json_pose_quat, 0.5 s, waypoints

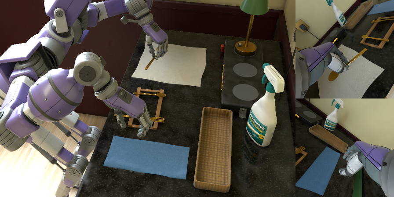R 498 -376 182, 0 0 -100, 100 2 0, 38, tips 15 21 124, 21 73 125, 4 73 125, -12 74 122. L 448 135 71, 0 0 -100, -94 35 0, 3, tips 15 -36 125, 21 -55 126, 4 -53 125, -13 -50 122. Base. Camera 710 -1048 909, -18 73 -66, 97 24 0
{"right": {"position": [0.498, -0.376, 0.182], "rotation": [0.001, -0.700, -0.714, -0.003], "gripper": 0.038, "thumb": [0.015, 0.021, 0.124], "index": [0.021, 0.073, 0.125], "middle": [0.004, 0.073, 0.125], "ring": [-0.012, 0.074, 0.122]}, "left": {"position": [0.448, 0.135, 0.071], "rotation": [0.001, -0.568, 0.823, -0.001], "gripper": 0.003, "thumb": [0.015, -0.036, 0.125], "index": [0.021, -0.055, 0.126], "middle": [0.004, -0.053, 0.125], "ring": [-0.013, -0.050, 0.122]}, "base": [0.000, 0.000, 0.000]}

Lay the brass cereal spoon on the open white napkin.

{"right": {"rotation": [0.000, -0.701, -0.714, -0.002], "gripper": 0.037, "middle": [0.004, 0.072, 0.124]}, "left": {"position": [0.444, 0.201, 0.038], "rotation": [0.001, -0.682, 0.731, 0.000], "gripper": 0.000, "thumb": [0.015, -0.049, 0.121], "index": [0.020, -0.047, 0.123], "middle": [0.004, -0.052, 0.124], "ring": [-0.012, -0.047, 0.121]}}
